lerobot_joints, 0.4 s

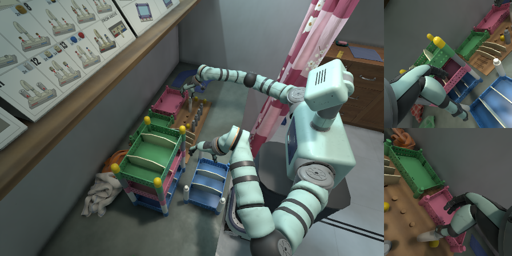R joints 72 54 -42 70 86 -78 39, 686 -293 168, 0 1 -100, 98 17 0, 38, tips 13 14 104, 20 64 105, 6 64 105. L joints 91 83 -52 127 110 -100 94, 467 202 307, 0 1 -100, -100 9 0, 81, tips 13 10 103, 20 -89 104, 6 -90 105. Torso joints 205. Base. Camera 419 592 935, 16 -63 -76, -96 -28 3
{"right_j1.pos": 72.0, "right_j2.pos": 54.0, "right_j3.pos": -41.9, "right_j4.pos": 70.0, "right_j5.pos": 85.5, "right_j6.pos": -78.5, "right_j7.pos": 38.9, "right_grip.pos": 47, "right_thumb_x.pos": 12.6, "right_thumb_y.pos": 14.0, "right_thumb_z.pos": 104.2, "right_index_x.pos": 20.4, "right_index_y.pos": 64.5, "right_index_z.pos": 104.9, "right_middle_x.pos": 5.6, "right_middle_y.pos": 64.2, "right_middle_z.pos": 104.9, "left_j1.pos": 90.6, "left_j2.pos": 83.0, "left_j3.pos": -52.1, "left_j4.pos": 127.3, "left_j5.pos": 110.3, "left_j6.pos": -99.7, "left_j7.pos": 93.8, "left_grip.pos": 100, "left_thumb_x.pos": 12.7, "left_thumb_y.pos": 10.4, "left_thumb_z.pos": 103.3, "left_index_x.pos": 19.8, "left_index_y.pos": -89.0, "left_index_z.pos": 104.3, "left_middle_x.pos": 5.5, "left_middle_y.pos": -89.5, "left_middle_z.pos": 105.2, "t1.pos": 204.7, "forward.pos": 0.0, "left.pos": 0.0, "turn_left.pos": 0.0}

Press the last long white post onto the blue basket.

{"right_j1.pos": 72.4, "right_j2.pos": 53.4, "right_j3.pos": -42.1, "right_j4.pos": 69.3, "right_j5.pos": 85.3, "right_j6.pos": -78.4, "right_j7.pos": 38.7, "right_grip.pos": 46, "right_thumb_x.pos": 12.2, "right_thumb_y.pos": 13.9, "right_thumb_z.pos": 104.2, "right_index_x.pos": 19.6, "right_index_y.pos": 63.9, "right_index_z.pos": 104.9, "right_middle_x.pos": 5.6, "right_middle_y.pos": 64.0, "right_middle_z.pos": 104.9, "left_j1.pos": 90.3, "left_j2.pos": 83.0, "left_j3.pos": -52.1, "left_j4.pos": 126.8, "left_j5.pos": 110.1, "left_j6.pos": -99.6, "left_j7.pos": 93.3, "left_grip.pos": 100, "left_thumb_x.pos": 12.7, "left_thumb_y.pos": 10.3, "left_thumb_z.pos": 103.3, "left_index_x.pos": 19.8, "left_index_y.pos": -89.0, "left_index_z.pos": 104.3, "left_middle_x.pos": 5.6, "left_middle_y.pos": -89.5, "left_middle_z.pos": 105.3, "t1.pos": 204.6, "forward.pos": -7.3, "left.pos": -17.4, "turn_left.pos": -1.3}
